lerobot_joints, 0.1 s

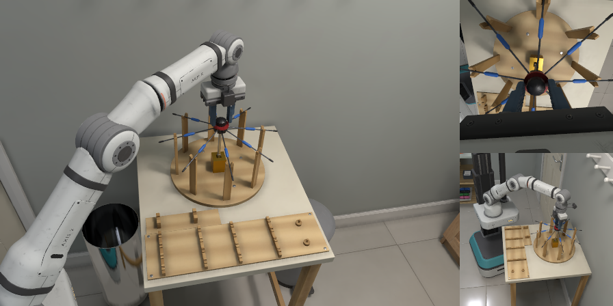R joints -22 43 43 0 95 120, 676 249 203, 0 0 -100, 99 -13 0, 39. Torso joints 285. Camera 235 -482 880, 40 61 -69, 87 -50 6
{"j1.pos": -22.0, "j2.pos": 42.5, "j3.pos": 42.9, "j4.pos": 0.1, "j5.pos": 94.5, "j6.pos": 119.6, "grip.pos": 35, "t1.pos": 285.3}

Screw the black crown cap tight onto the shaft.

{"j1.pos": -22.0, "j2.pos": 42.5, "j3.pos": 42.9, "j4.pos": 0.1, "j5.pos": 94.6, "j6.pos": 92.2, "grip.pos": 35, "t1.pos": 285.3}
